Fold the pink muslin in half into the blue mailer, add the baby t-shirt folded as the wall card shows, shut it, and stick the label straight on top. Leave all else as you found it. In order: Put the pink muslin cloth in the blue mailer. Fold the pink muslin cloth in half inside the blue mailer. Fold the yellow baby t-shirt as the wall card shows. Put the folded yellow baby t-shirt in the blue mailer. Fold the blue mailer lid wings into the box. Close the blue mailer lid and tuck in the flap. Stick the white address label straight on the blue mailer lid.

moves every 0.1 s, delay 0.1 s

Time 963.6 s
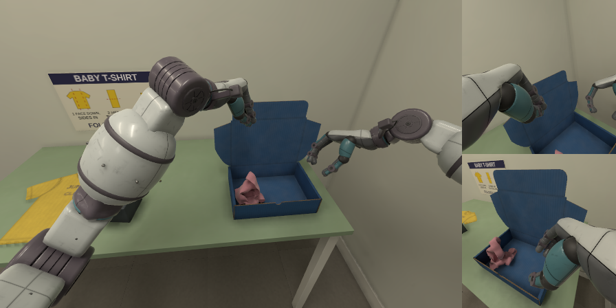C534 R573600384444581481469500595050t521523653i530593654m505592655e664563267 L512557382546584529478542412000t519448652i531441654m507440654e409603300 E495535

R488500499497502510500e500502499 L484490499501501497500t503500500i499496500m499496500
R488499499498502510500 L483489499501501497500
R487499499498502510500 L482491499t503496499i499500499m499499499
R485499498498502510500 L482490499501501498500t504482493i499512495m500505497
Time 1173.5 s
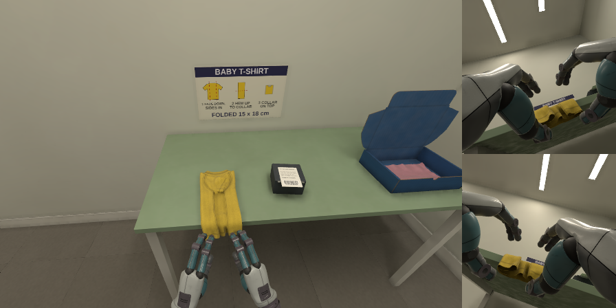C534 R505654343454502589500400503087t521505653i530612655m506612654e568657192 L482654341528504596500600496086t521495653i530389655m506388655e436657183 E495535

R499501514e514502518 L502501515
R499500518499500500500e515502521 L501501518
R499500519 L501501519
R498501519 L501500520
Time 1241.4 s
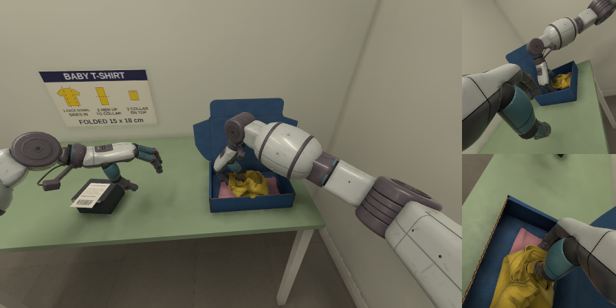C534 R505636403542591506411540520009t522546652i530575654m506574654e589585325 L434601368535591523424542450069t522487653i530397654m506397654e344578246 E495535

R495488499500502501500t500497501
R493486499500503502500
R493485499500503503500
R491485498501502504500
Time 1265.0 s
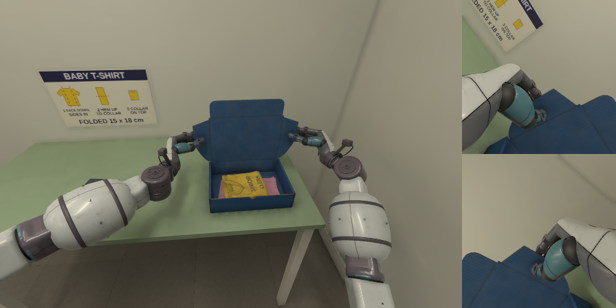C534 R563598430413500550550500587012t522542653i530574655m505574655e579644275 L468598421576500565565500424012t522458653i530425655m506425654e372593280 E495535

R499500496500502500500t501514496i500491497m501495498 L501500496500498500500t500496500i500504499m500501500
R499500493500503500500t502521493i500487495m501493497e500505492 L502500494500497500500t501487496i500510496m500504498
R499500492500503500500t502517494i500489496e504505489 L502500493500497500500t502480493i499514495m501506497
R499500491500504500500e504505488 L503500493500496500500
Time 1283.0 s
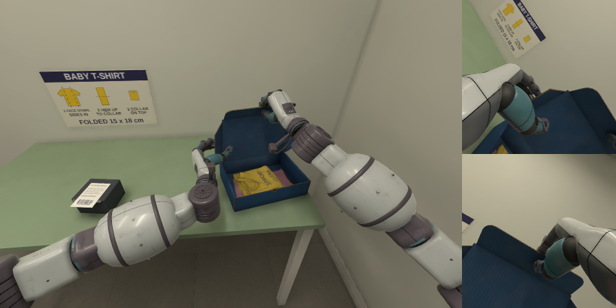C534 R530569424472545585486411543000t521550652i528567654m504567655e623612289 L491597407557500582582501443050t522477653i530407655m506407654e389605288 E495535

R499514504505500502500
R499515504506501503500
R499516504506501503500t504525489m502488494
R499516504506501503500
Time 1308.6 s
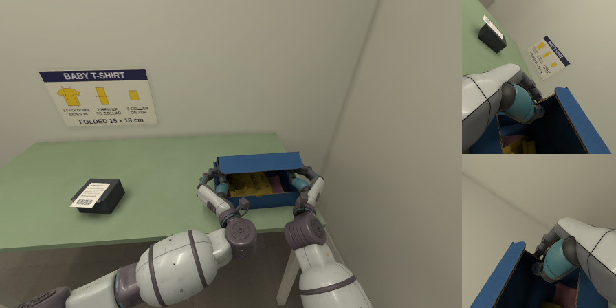C534 R558614395463499593593500537009t521543653i530573655m506571654e580658233 L490615388518500598598499482001t521448652i530427654m506427654e408625281 E495535

Rt500493500i499511499
Rt500497500i500504500m500505500
Ri500499500m500503500
hold
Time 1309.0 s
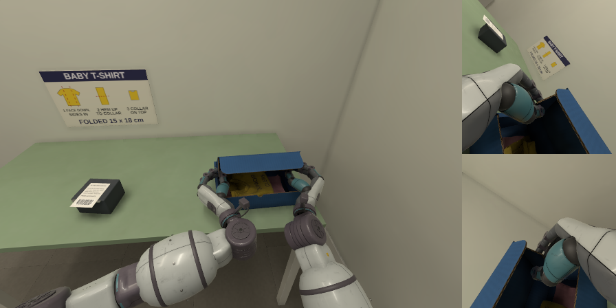C534 R558615395463499593593500537027t521535653i529584654m506581654e580658233 L490615388518500598598499482001t521448652i530427654m506427654e408625281 E495535

Ri500498500
Rm500499500
Ri500498500
Ri500498500m500498500
hold
Rm500498500
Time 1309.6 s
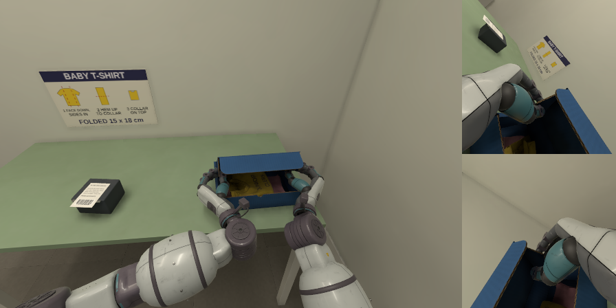C534 R558614395463499593593500537026t521535653i530581655m506582655e580658233 L490615388518500598598499482001t521448652i530427654m506427654e408625281 E495535

hold
hold
hold
R501500489
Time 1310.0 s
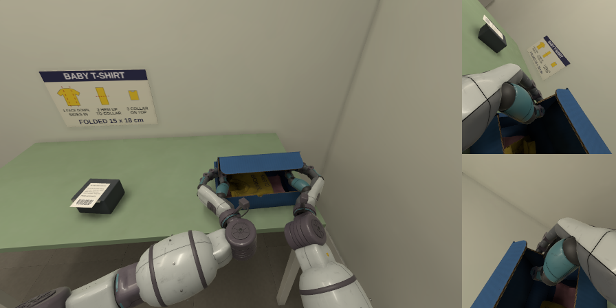C534 R558615395463499593593500537025t521535653i530581655m506581655e580658233 L490615388518500598598499482001t521448652i530427654m506427654e408625281 E495535

R502500478
R503500473e505501474
R504499474e507500475 L501500500
R505499475i501498500e507499475 Lt502495499m499502500
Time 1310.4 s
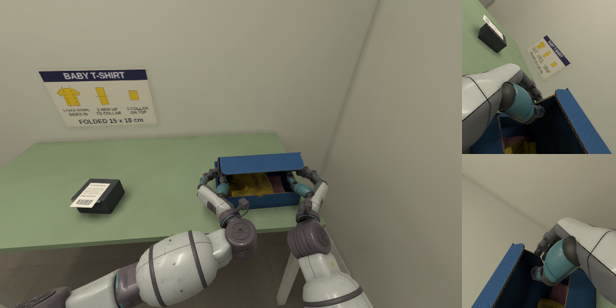C534 R559614387463499593593500537025t521535653i530581655m506580655e582658223 L490615388518500598598499482001t521448652i530428654m506427654e408625281 E495535

R506499475e506499475
R508498476i500499500e508498476
R510497478i499501500e510497478 Lt501494498i500505499
R508497486e507497486
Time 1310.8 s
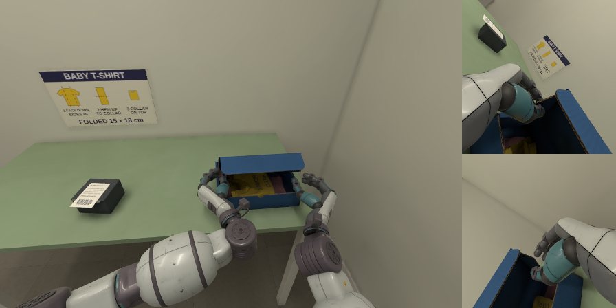C534 R562614376463499593593500537024t521535653i530579655m506580655e586657213 L490615388519500598598499481001t522448653i530428654m505426655e408625281 E495535

Ri500501500e503499495
hold
hold
hold
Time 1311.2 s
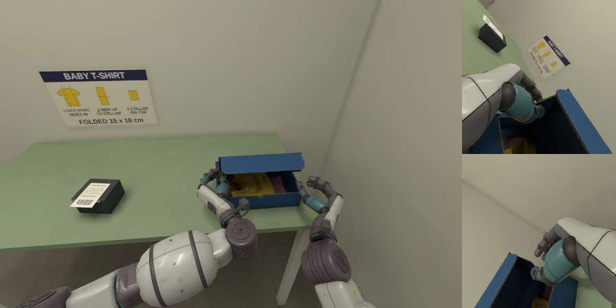C534 R563613374463499593593500537025t521535653i530580655m506580655e587657212 L490615388518500598598499482000t522448653i530428654m505427655e408625281 E495535

hold
R504498494t500503500i500496500m500496500
R508495487t500505500i500495500m500495500
R510489483i500495500m500495500e514495487
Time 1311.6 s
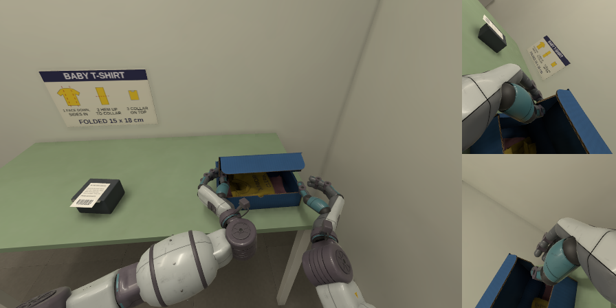C534 R565613371463499593593500537019t521538653i530577655m506577655e588656209 L490615388518500598598499482000t522448653i530428654m505427654e408625281 E495535

R509481484t500504500i500495500m500495500e517494492
R505471488t500504500i500495500m500495500e518494503
R501463494t500504500i500494500m500495500e520494515
R497457501498498496500t500504500i500494500m500494500e532490529
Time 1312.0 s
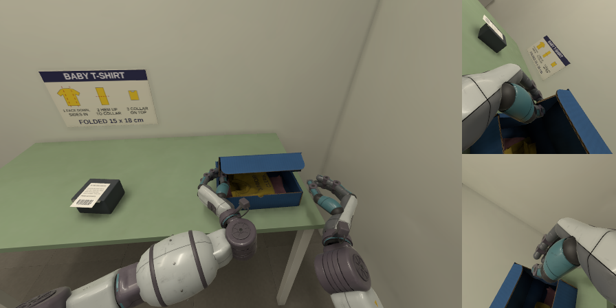C534 R567601366463499593593500537008t522543653i530571655m506571655e595654210 L490615388518500598598499482001t522448653i530428654m505427655e408625281 E495535

R493457507495495492500t500504500i500494500m500494500e543484541
R489459512494493489500t500504500i500495500m500495500e546480550
R484465516493492489500t500504500e542477554
R483475518493492488500t500504500e537475550
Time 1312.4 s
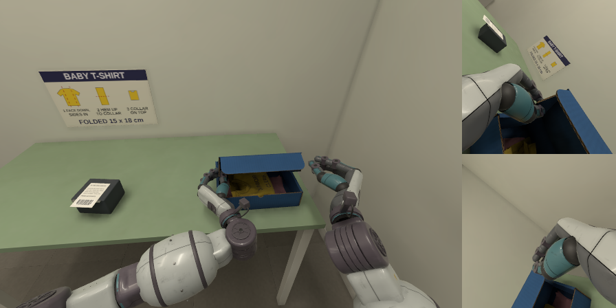C534 R562585371456512589589491545000t522547653i530565655m506565655e612647230 L490615388518500598598499482000t522448653i530428654m505427655e408625281 E495535

R484483517493492488500t500504500e534473542
R486490516493492487500t500503499i500497499m500498499
R486491516493491487500t501508497i500493497m500497498
R486492517493491488500
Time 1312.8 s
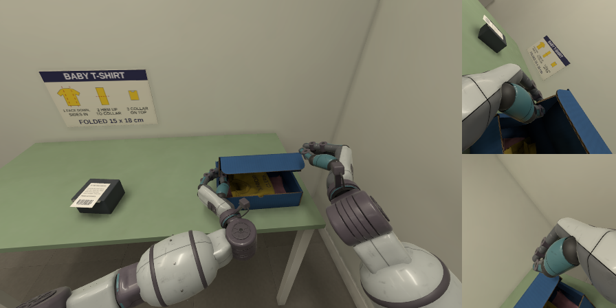C534 R555580377450529582581480556000t522550653i530564655m506563654e624636246 L490615388518500598598499482000t522448653i530428654m505427655e408625281 E495535

R486493517492492488500t500502499i500497499m501500500
R486494517492492487500m500501501e520469536
R487493517493491487500e519468535 Lt499493498m501503499
R487494517493491488500e515470533
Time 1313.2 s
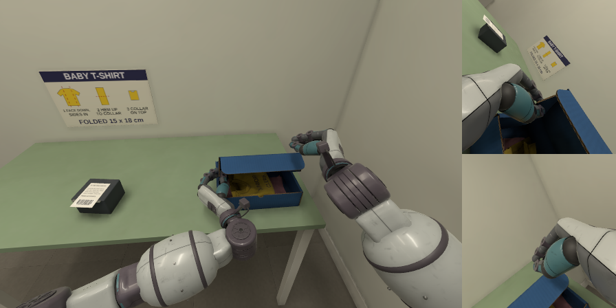C534 R549578384448546572569473567000t521549653i530564655m506563654e632624261 L490615388518500598598499482000t522449653i530429654m505427654e408625281 E495535

R487495516492492488500i499498499e509472532
R487496517492492488500e506473531
R487497517493491488500e504474530
R487499516493491488500
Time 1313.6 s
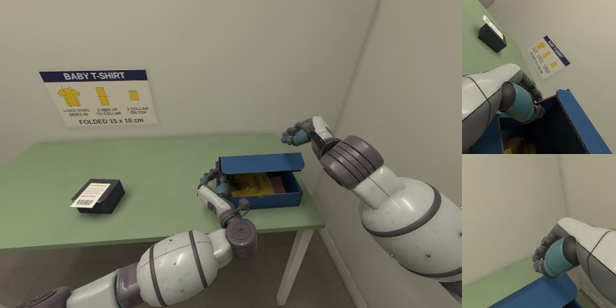C534 R544577390450562561555469577000t521549653i530564655m506563654e634613275 L490615388518500598598499482000t521448653i530428654m506427655e408625281 E495535

R487499516493492487500
R487500515493492487500
R487502515492492488500
R488504515492492488500
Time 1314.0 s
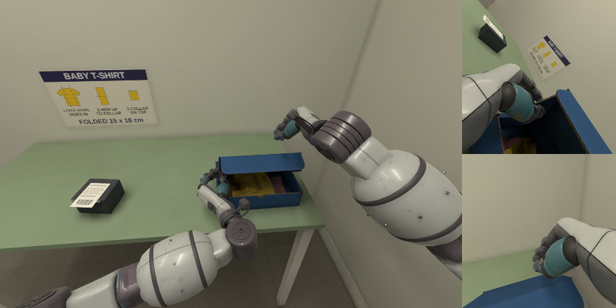C534 R539578396457576548540469586000t521549653i530564655m506563654e632604286 L490615388518500598598499482000t521448653i530428654m506427655e408625281 E495535

R489506515493492488500
R488508515493491488500
R488509515493491488500
R488510515493492488500i500498499
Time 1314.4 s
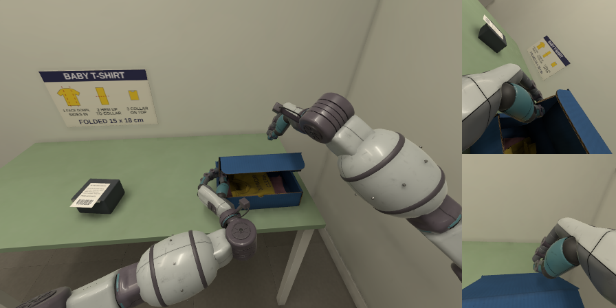C534 R534582401466588535524472593000t521549653i530564655m506563654e628598296 L490615388518500598598499482000t521448653i530428654m506427655e408625281 E495535

R488512515493492488500
R488513515493492488500e486485521
R488515516493492488500e485485521
R487516516493492488500
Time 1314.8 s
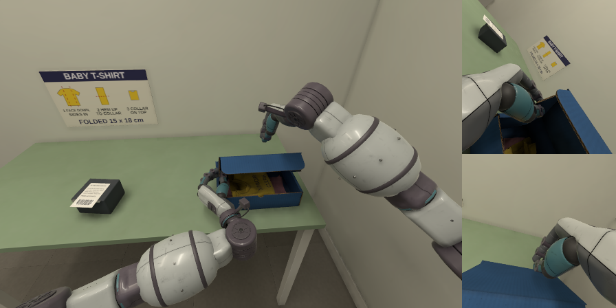C534 R529588407480595522508479597000t521550653i530565654m506563654e621592305 L490615388518500598598499482000t521448653i530428654m506427655e408625281 E495535

R486518516493492488500
R485523517494493489500
R485530517495494490500
R488534515496495492500
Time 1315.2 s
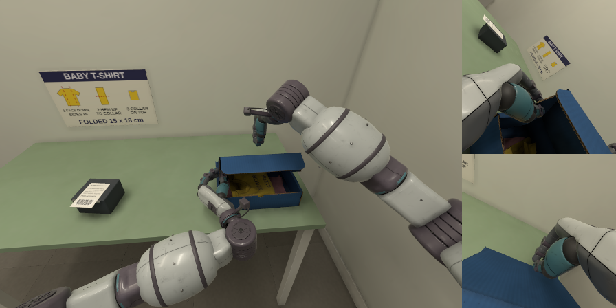C534 R524598413494599511495488599000t521550653i530565654m506563654e612589313 L490615388518500598598499482000t521448653i530428654m506427655e408625281 E495535

R493532511497496494500
R498526506
R499519503
R500510501e502502498
